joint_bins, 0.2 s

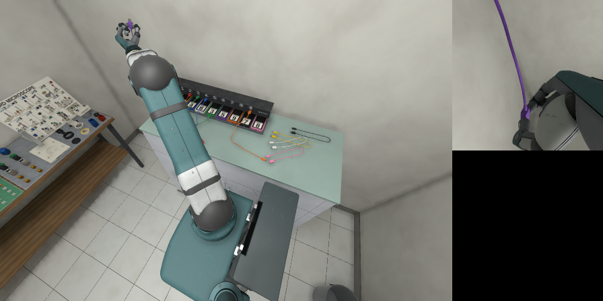R joints 36 38 82 -55 -111, 666 -488 519, 18 -83 53, 98 21 0, 4, tips 18 33 106, 18 60 108, 7 45 63. Torso joints 863. Base. Head -66 55. Camera -31 107 784, 23 -52 -82, -91 -41 0

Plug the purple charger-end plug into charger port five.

128 127 129 128 128 0 128 128 128 128 128 128 128 128 128 128 127 128 128 128 128
